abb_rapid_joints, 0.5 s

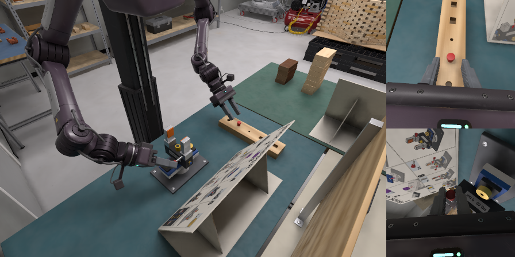R joints -32 23 26 85 -59 10 -60, 342 -331 920, 65 55 -52, -69 15 -71, 16. L joints -2 27 -66 92 36 -31 -150, 396 53 878, 72 -16 -67, -21 -98 0, 38. Torso joints 946. Base. Camera 620 -633 1455, -39 61 -68, 85 53 -2
T_ROB_R: MoveAbsJ [-31.9,23.4,25.7,85.4,-59.4,9.7,-60.4], vmax, fine, tool0;
T_ROB_R: g_MoveTo 16.3;
T_ROB_L: MoveAbsJ [-1.8,27.4,-66.3,91.5,36.4,-31.5,-149.9], vmax, fine, tool0;
T_ROB_L: g_MoveTo 38.4;
Set_torso [945.9];
Set_base [0.0,0.0,0.0];

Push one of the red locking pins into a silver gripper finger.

T_ROB_R: MoveAbsJ [-32.0,22.9,25.4,85.9,-59.0,9.2,-60.4], vmax, fine, tool0;
T_ROB_R: g_MoveTo 0.3;
T_ROB_L: MoveAbsJ [-1.8,27.4,-66.3,91.6,36.5,-31.5,-149.9], vmax, fine, tool0;
Set_base [-0.1,0.2,0.0];
